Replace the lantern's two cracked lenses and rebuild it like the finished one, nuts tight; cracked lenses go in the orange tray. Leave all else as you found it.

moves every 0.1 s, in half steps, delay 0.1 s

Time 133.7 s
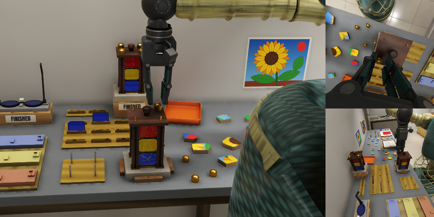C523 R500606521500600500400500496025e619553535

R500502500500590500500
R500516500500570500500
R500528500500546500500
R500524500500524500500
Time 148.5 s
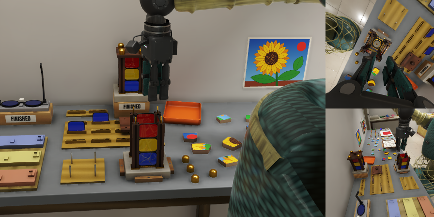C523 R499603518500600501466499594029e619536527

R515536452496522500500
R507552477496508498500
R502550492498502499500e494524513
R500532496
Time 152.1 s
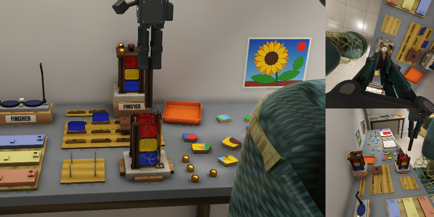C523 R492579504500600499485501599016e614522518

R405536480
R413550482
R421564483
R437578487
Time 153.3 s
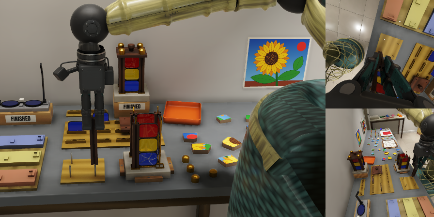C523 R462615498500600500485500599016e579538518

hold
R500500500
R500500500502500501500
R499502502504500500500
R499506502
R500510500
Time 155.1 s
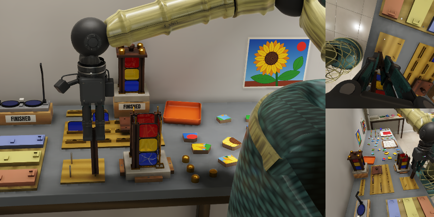C523 R462622498500600502485499599016e578540519

R500510500
R500510500
R500506500
hold
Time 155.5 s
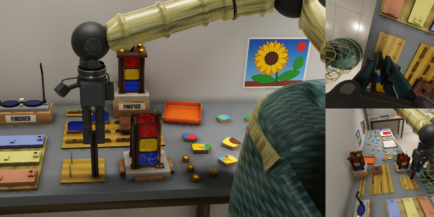C523 R463624498500600502485498599016e577541519

hold
R500502500500500500510
hold
hold
hold
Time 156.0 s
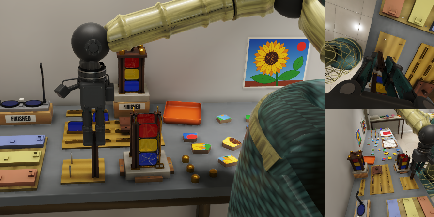C523 R463625498500600502485498599027e577541519

R500484500
R500456500
R513432502500500500490
R535418506
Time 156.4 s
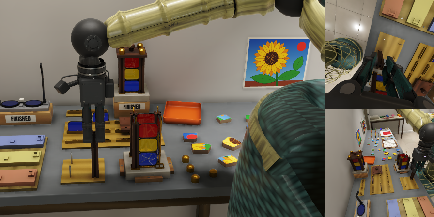C523 R463621498500600502485498599027e578539519

R561422512
R582438518498500499500
R597456521
R605470523498500499500
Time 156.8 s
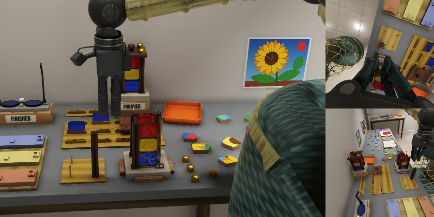C523 R475605501500600502485498599017e592532519

R604484520
R599498520498500499500
R577520516
R545550509
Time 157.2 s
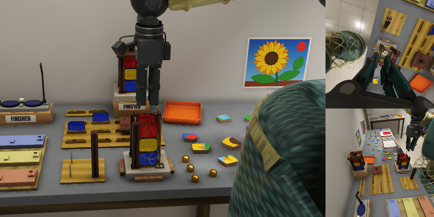C523 R497601505499600501485499599017e615529523

R517562502
R504554502
R502534501
hold
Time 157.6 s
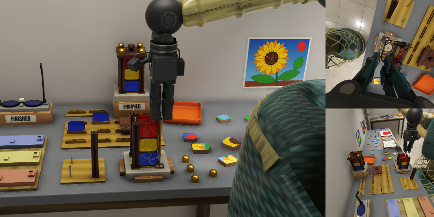C523 R503612506500600500485500599017e619533526

hold
R498500499
hold
hold
R501510498
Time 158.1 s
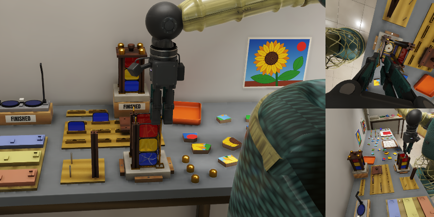C523 R503614506500600500485500599017e619534526

R501522498
R501524498
R500520500
R501510498
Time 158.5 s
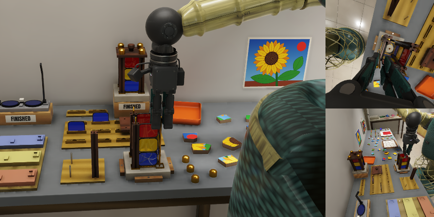C523 R503617506500600500485500599017e619535527

hold
hold
R500500500498500499484
hold
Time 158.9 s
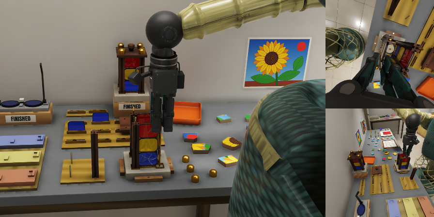C523 R503619506500600500485500599017e618536527

hold
hold
hold
hold
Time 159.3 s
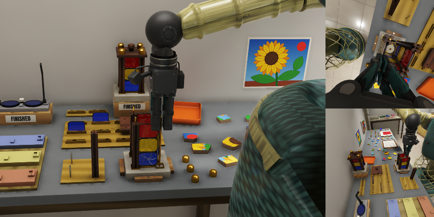C523 R503619506500600500485500599003e618536527

R500478500
R502454501
R502434501
R497424501
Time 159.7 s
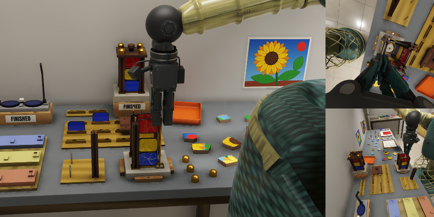C523 R503614506500600500485500599003e619534526

R480430513
R462446523
R438472541
R422496551502502501500
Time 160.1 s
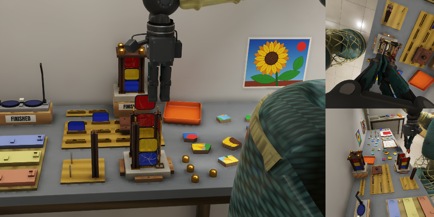C523 R499599509500600499485501599003e618530523

R414514556
R414524556
R414528556
R414532556
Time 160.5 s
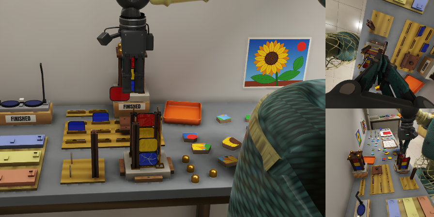C523 R482600520501600499486501599003e601534523

R418540553
R423548551
R428556547
R434566543
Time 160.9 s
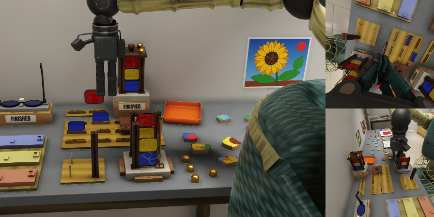C523 R465609532501600499486501599003e584543523

R444580537
R455588529
R470592521
R484588510
